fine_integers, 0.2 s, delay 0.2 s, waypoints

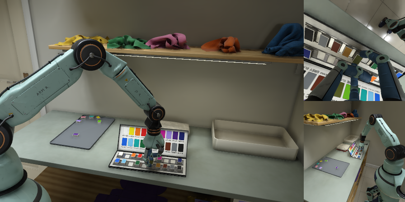R 338 -427 855, 0 -1 -100, -3 100 -1, 34, tips 0 28 102, 21 11 147, -20 11 147. Base. Camera -494 -592 1476, 91 20 -36, 22 -98 2
33849,-42678,85457,-493,31378,-129,3423,0,2841,10237,2133,1127,14665,-1995,1106,14718,0,0,0

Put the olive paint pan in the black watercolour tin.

33745,-42661,84412,-472,31425,-68,1976,0,2832,10222,1167,998,14363,-995,1004,14440,21,47,-3
